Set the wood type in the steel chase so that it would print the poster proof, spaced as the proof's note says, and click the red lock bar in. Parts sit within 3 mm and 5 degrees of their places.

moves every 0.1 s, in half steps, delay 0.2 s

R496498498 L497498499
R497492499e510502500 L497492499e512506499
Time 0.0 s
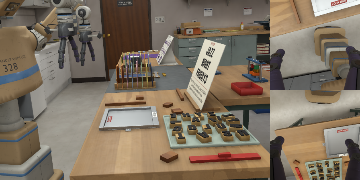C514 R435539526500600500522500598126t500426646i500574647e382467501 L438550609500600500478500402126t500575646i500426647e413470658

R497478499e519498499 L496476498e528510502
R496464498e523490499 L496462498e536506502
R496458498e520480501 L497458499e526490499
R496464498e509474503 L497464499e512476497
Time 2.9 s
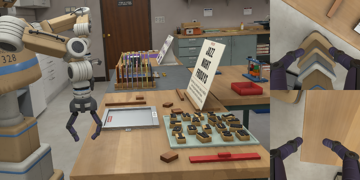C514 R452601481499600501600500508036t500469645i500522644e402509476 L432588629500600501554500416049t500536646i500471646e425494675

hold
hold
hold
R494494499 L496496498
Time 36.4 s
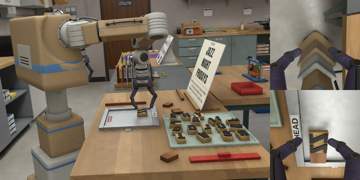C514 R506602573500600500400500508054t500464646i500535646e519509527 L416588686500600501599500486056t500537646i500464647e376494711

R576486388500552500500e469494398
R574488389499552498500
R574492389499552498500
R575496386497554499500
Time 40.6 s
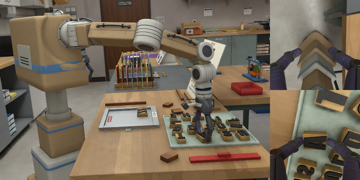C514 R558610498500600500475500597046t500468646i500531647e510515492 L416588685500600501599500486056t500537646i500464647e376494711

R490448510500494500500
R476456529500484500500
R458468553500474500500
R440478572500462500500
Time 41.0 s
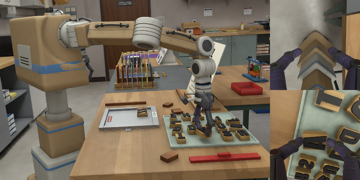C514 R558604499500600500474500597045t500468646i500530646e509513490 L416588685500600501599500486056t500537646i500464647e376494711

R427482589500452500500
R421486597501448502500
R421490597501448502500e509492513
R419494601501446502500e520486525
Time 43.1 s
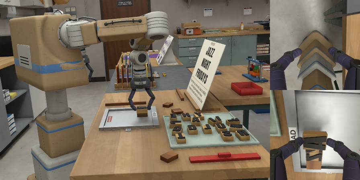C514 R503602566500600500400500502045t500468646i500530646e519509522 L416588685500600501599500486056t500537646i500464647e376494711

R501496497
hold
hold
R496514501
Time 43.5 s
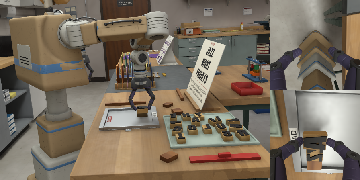C514 R503602566500600500400500502045t500468646i500530646e519509522 L416588685500600501599500486056t500537646i500464647e376494711

R496530501
R497532502
R498528504502500499500
R497518502
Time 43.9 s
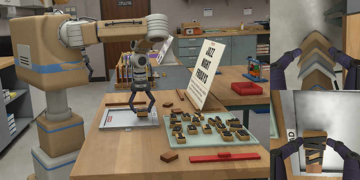C514 R503607567500600500400500502045t500468646i500530646e519512523 L416588685500600501599500486056t500537646i500464647e376494711

R498508501
R498502501
hold
hold
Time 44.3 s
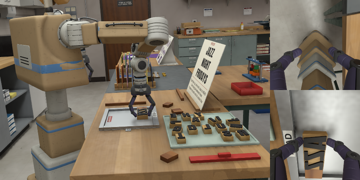C514 R503610567501600500400501502045t500468646i500530646e519514524 L416588685500600501599500486056t500537646i500464647e376494711

Rt500509498i500487497
Rt500503499i500496499
Rt500499500i500501500
Rt500497500i500503500
Rt500496500i500503500
hold
Rt500499500i500503500
hold
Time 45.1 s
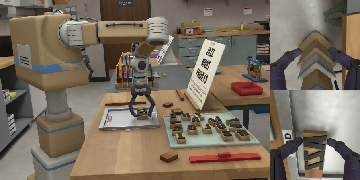C514 R503611567501600501400501502052t500465646i500533646e519515524 L416588685500600501599500486056t500537646i500464647e376494711

R499494498
R499478498
R501458494t500499500
R516450481
R536452464500504500500
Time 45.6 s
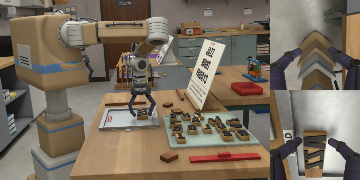C514 R503608567501600501400501502055t500464646i500536646e519512523 L416588685500600501599500486056t500537646i500464647e376494711

R555462443498506501500
R572474429498508501500e480482421
R579484421500508500500
R578492422499508498500
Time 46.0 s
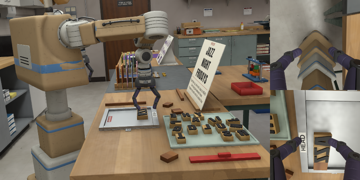C514 R510599560501600500400500504055t500463646i500536646e518508512 L416588685500600501599500486056t500537646i500464647e376494711

R576502424499508498500
R576508426499508498500
R557510442499506498500
R539508458499504498500
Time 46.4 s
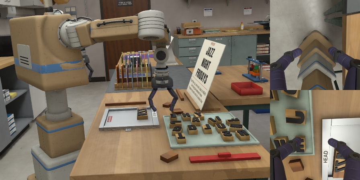C514 R530598542500600501401500511056t500463646i500536646e511509495 L416588685500600501599500486056t500537646i500464647e376494711

R520504479
hold
hold
hold
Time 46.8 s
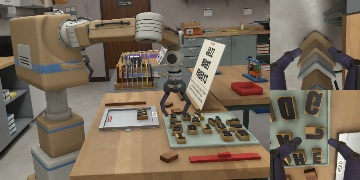C514 R538600534500600500401500513056t500463646i500536646e511509494 L416588685500600501599500486056t500537646i500464647e376494711

hold
hold
R497496502
hold
hold
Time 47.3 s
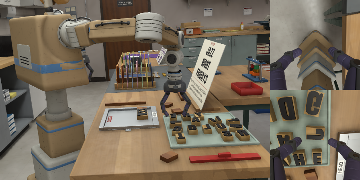C514 R538600535500600500401500513056t500463646i500536646e511509494 L416588685500600501599500486056t500537646i500464647e376494711

hold
R498516497500502500500
R495536493500504500500
R497542495
R498536497
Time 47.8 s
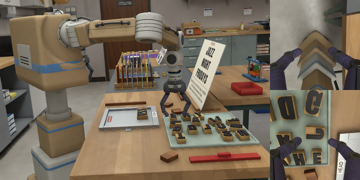C514 R537602535500600500401500514056t500463646i500536646e511510494 L416588685500600501599500486056t500537646i500464647e376494711

R497522499
hold
hold
hold
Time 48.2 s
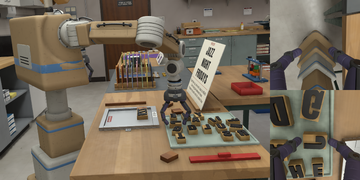C514 R537610534500600500401500515056t500463646i500536646e512513495 L416588685500600501599500486056t500537646i500464647e376494711

Rt500510500i500495500
hold
Rt500505500
hold
Rt500504499i500490498
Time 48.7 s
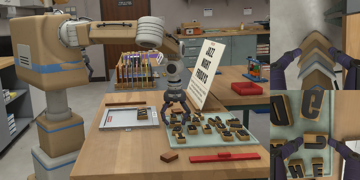C514 R537610534500600500401500515048t500470646i500534646e511513495 L416588685500600501599500486056t500537646i500464647e376494711

Rt500509498i500484497
R497484499t500511497i500483496
R497460499t500512497i500483496
R485448510t500513497
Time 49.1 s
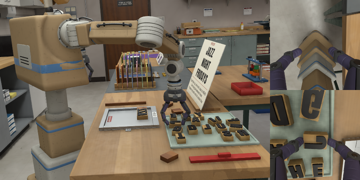C514 R537610534500600500401500515046t500469646i500532646e511513495 L416588685500600501599500486056t500537646i500464647e376494711

R461452524498496501500e501476504
R434462545498492501500
R411476561500490500500
R399490569500488500500
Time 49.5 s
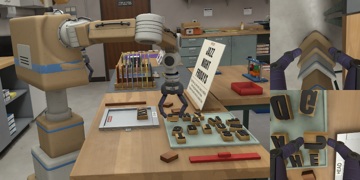C514 R532600538500600500401500513045t500470646i500532646e511509494 L416588685500600501599500486056t500537646i500464647e376494711

R391506575499488503500
R404516566499490503500
R428518547501492502500e520506569
R454512529e512504545
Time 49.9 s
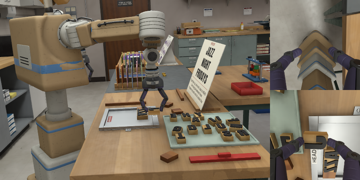C514 R511600552501600499400501505045t500470646i500532646e516509507 L416588685500600501599500486056t500537646i500464647e376494711

R480504509501498502500e504504519
Re501500502
hold
hold
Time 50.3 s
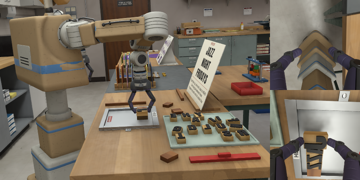C514 R503602557501600500400501502045t500470646i500532646e518509513 L416588685500600501599500486056t500537646i500464647e376494711

hold
hold
R500498500
hold
hold
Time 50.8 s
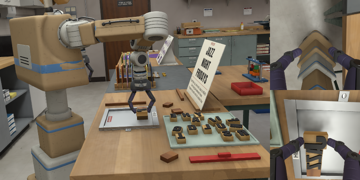C514 R503602557500600500400500502045t500470646i500532646e518509513 L416588685500600501599500486056t500537646i500464647e376494711

hold
R499512498
R499526498
R498530501502498499500
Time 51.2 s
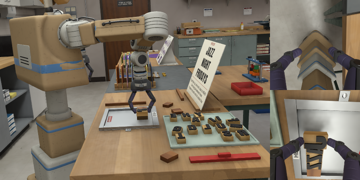C514 R503604557500600500400500502045t500470646i500532646e518510513 L416588685500600501599500486056t500537646i500464647e376494711

R498526504
R498518501
R498508501
R498502501
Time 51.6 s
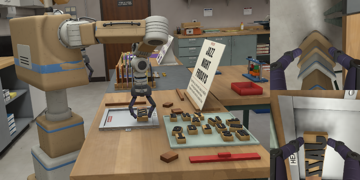C514 R503610558500600500400500501045t500470646i500532646e518514514 L416588685500600501599500486056t500537646i500464647e376494711

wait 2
Rt500509498i500487498
Rt500503499i500496499
Rt500499500i500501500
Rt500497500i500503500
Rt500496500i500503500
hold
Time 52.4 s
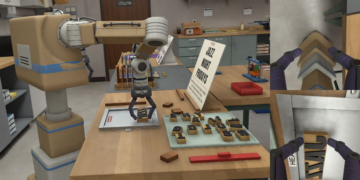C514 R503610558500600501400500501049t500468646i500534646e518514514 L416588685500600501599500486056t500537646i500464647e376494711

Rt500497500
hold
R496494498
R497478499
R503460501500504500500
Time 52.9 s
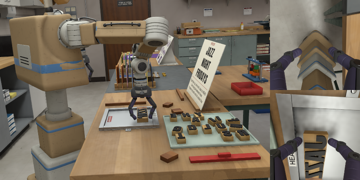C514 R503610558500600501400500501055t500464646i500536646e518514514 L416588685500600501599500486056t500537646i500464647e376494711

R522452511500522500500
R546454524500544500500
R569464537498566501500
R589476548498584501500e508482543
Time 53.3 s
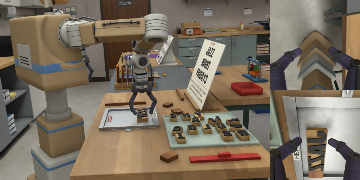C514 R505604559501600501400500508055t500464646i500536646e518510513 L416588685500600501599500486056t500537646i500464647e376494711

R598488551500590500500e507484556
R597494550499590498500e507490563
R595502551499590498500e504506577
R594510549501588497500e500518582
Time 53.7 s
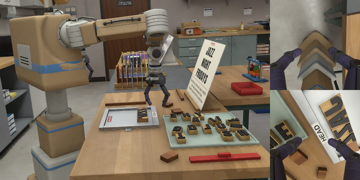C514 R526599571499600500426500568055t500464646i500536646e519506525 L416588685500600501599500486056t500537646i500464647e376494711

R576514540501572497500
R551512525501550497500
R525508512501526497500
hold
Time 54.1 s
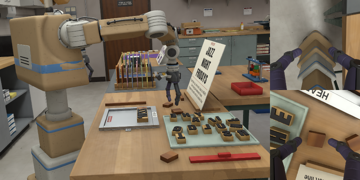C514 R544601581499600500476500597055t500464646i500536646e518510540 L416588686500600501599500486056t500537646i500464647e376494711

hold
hold
hold
hold
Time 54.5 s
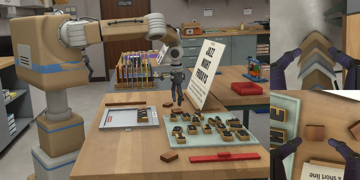C514 R546602582500600500483500598055t500464646i500536646e518510540 L416588685500600501599500486056t500537646i500464647e376494711

R499524498t500498500i500502500
R499550498
R499554498
R499540498
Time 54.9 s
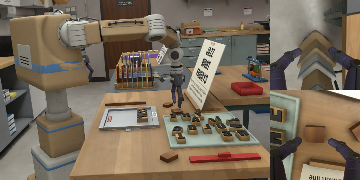C514 R546607582500600500482500598057t500463646i500537646e518514542 L416588685500600501599500486056t500537646i500464647e376494711

R496520498
hold
hold
hold
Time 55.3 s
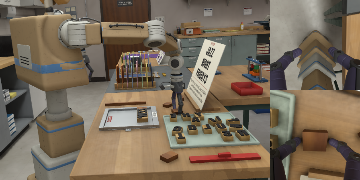C514 R546613582500600500482500598058t500462646i500537646e518517543 L416588685500600501599500486056t500537646i500464647e376494711

hold
hold
R498496497
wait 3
Rt500511500i500489500
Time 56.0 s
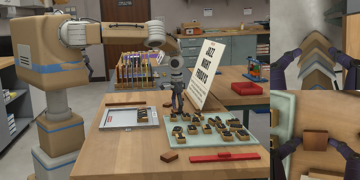C514 R546613582500600500482500598058t500462646i500537646e518517543 L416588685500600501599500486056t500537646i500464647e376494711

Rt500503500i500495500
Rt500503500
Rt500501500i500498500
Rt500507499i500491499
Rt500511498i500485497
R496484498t500512497i500483496
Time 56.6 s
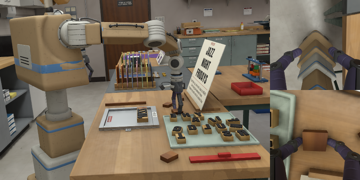C514 R546613582500600500482500598049t500467646i500532646e518517543 L416588685500600501599500486056t500537646i500464647e376494711

R496460498t500512498i500483496
R485448489500488500500
R464452472500468500500i500483496
R438462452500446500500t500512497e506462431
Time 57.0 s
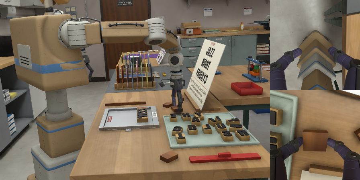C514 R545607581500600500479500598045t500469646i500531646e519513539 L416588686500600501599500486056t500537646i500464647e376494711

R416472434500426500500
R398482422498410501500
R397492420498408501500
R398500422498408501500
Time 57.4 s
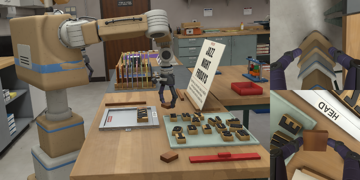C514 R529601568501600500433501574045t500469646i500531646e519507521 L416588685500600501599500486056t500537646i500464647e376494711

R398508422499408503500e482502435
R408512430498418504500
R431512448498438501500
R457510469498462501500
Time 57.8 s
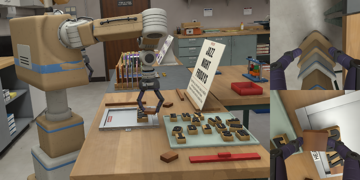C514 R510602553501600500403501524045t500469646i500531646e516507508 L416588685500600501599500486056t500537646i500464647e376494711

R481504486498484501500
R495498496
hold
hold
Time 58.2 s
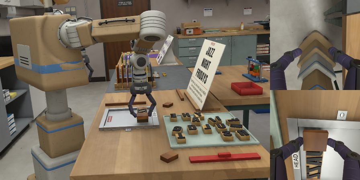C514 R503604547501600500400501500045t500469646i500531646e515509502 L416588685500600501599500486056t500537646i500464647e376494711

R498508501501500502500
R498518501
R498518501
R498512504
R498506504
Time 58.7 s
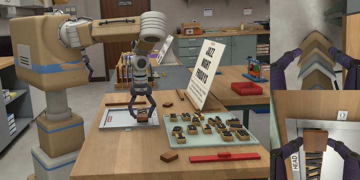C514 R503606547500600500400500500045t500469646i500531646e515510503 L416588685500600501599500486056t500537646i500464647e376494711

R499502503
R498504501
R497510499
R497514499
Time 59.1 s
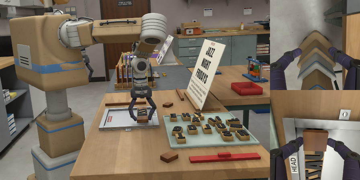C514 R503608548500600500400500500045t500469646i500531646e515511504 L416588685500600501599500486056t500537646i500464647e376494711

R499516498
hold
hold
hold
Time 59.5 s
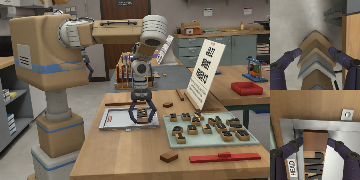C514 R503612548500600500400500500045t500469646i500531646e515513505 L416588685500600501599500486056t500537646i500464647e376494711

hold
Rt500509498i500487497
R499498498t500503499i500495499
Rt500499500i500501500
Rt500497500i500503500
R497498499t500496500i500504500
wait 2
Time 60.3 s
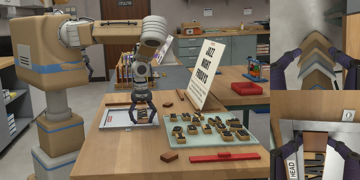C514 R503612548500600500400500501050t500467646i500533647e515513504 L416588685500600501599500486056t500537646i500464647e376494711

hold
R497492499t500499500
R497472499
R498452504500498500500
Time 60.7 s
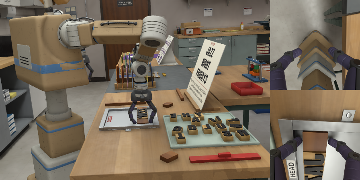C514 R503611548500600500400500500055t500464646i500536646e515513504 L416588685500600501599500486056t500537646i500464647e376494711

R497450524500486500500
R493458551500472500500
R490468584500452500500e522472599
R490478609500438500500e520470625
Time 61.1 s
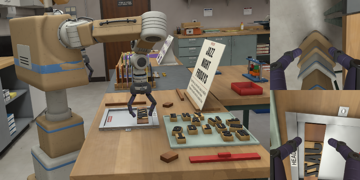C514 R502602553500600501401500490055t500464646i500536646e517508509 L416588685500600501599500486056t500537646i500464647e376494711

R487482626500430500500e508480640
R486486631500426500500e496488639
R485492634500422500500
R486496631502424499500
